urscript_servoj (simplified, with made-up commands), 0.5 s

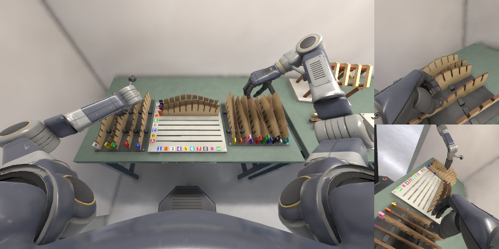R joints 46 77 -58 52 97 -103 -82, 544 -310 236, 0 0 -100, 0 100 0, 16, tips 15 32 124, 24 62 125, 6 63 125, -9 40 66, -22 39 59. L joints 49 72 -98 90 32 -93 137, 555 328 121, 35 -3 -94, -8 -100 0, 16, tips 15 -31 124, 21 -62 125, 4 -62 126, -13 -63 122, -28 -65 109. Torso joints 672. Base. Head 0 57. Camera 104 0 663, 54 0 -84, 0 -100 0
right: servoj([0.8090, 1.3353, -1.0194, 0.9149, 1.6969, -1.7967, -1.4393])
right: rq_move(213)
right: set_thumb([0.015, 0.032, 0.124])
right: set_index([0.024, 0.062, 0.125])
right: set_middle([0.006, 0.063, 0.125])
right: set_ring([-0.009, 0.040, 0.066])
right: set_little([-0.022, 0.039, 0.059])
left: servoj([0.8587, 1.2557, -1.7132, 1.5653, 0.5512, -1.6210, 2.3938])
left: rq_move(213)
left: set_thumb([0.015, -0.031, 0.124])
left: set_index([0.021, -0.062, 0.125])
left: set_middle([0.004, -0.062, 0.126])
left: set_ring([-0.013, -0.063, 0.122])
left: set_little([-0.028, -0.065, 0.109])
set_torso([0.672])
set_base([0.000, 0.000, 0.0000])
set_head([0.0014, 0.9997])

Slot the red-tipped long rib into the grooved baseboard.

right: servoj([0.8093, 1.3356, -1.0191, 0.9159, 1.6971, -1.7969, -1.4387])
right: rq_move(212)
right: set_thumb([0.015, 0.031, 0.124])
right: set_middle([0.006, 0.062, 0.125])
right: set_little([-0.021, 0.039, 0.060])
left: servoj([0.8497, 1.1973, -1.7663, 1.5113, 0.4999, -1.5636, 2.4297])
left: set_middle([0.004, -0.062, 0.125])
left: set_ring([-0.013, -0.063, 0.121])
left: set_little([-0.027, -0.064, 0.109])
set_base([0.000, 0.000, 0.0001])
